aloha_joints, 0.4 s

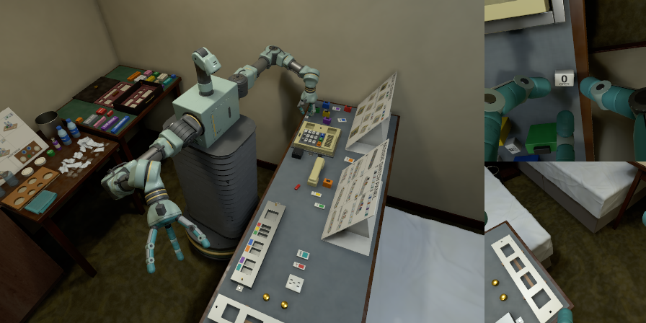R joints 152 82 -113 88 -142 90 -58, 484 -682 437, 76 -43 -49, -64 -63 -44, 142, tips 0 -82 147, 71 41 147, -71 41 147. L joints 89 97 -96 113 -124 100 -163, 303 536 39, 0 0 -100, -85 -53 0, 32, tips 0 24 147, 20 -12 147, -21 -12 147. Torso joints 291. Base. Camera 876 -893 1182, -42 56 -71, 83 56 -6
[1.546, 1.687, -1.679, 1.964, -2.157, 1.738, -2.839, 0.23, 0.000, 0.024, 0.147, 0.020, -0.012, 0.147, -0.021, -0.012, 0.147, 2.659, 1.436, -1.981, 1.538, -2.476, 1.575, -1.009, 1.00, 0.000, -0.082, 0.147, 0.071, 0.041, 0.147, -0.071, 0.041, 0.147, 0.291, 0.000, 0.000, 0.000]

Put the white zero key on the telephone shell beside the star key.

[1.507, 1.674, -1.727, 1.954, -2.139, 1.628, -2.796, 0.23, 0.000, 0.024, 0.147, 0.021, -0.012, 0.147, -0.021, -0.012, 0.147, 2.660, 1.437, -1.981, 1.539, -2.476, 1.575, -1.010, 1.00, 0.000, -0.082, 0.147, 0.071, 0.041, 0.147, -0.071, 0.041, 0.147, 0.291, 0.000, 0.000, 0.000]
